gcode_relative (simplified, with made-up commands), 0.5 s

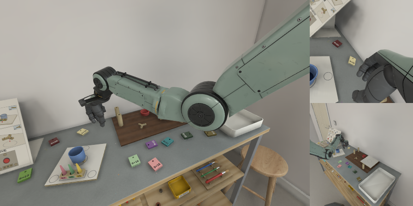R 689 400 133, 3 0 -100, 92 40 3, 37, tips 19 28 149, 31 84 150, 8 84 150, -13 48 79. Base. Camera 77 376 500, 81 -36 -46, -43 -90 -5

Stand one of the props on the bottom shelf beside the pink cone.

G91 G1 X71.7 Y-83.9 Z5.2 A0.3 B1.2 C-6.5 S37.1
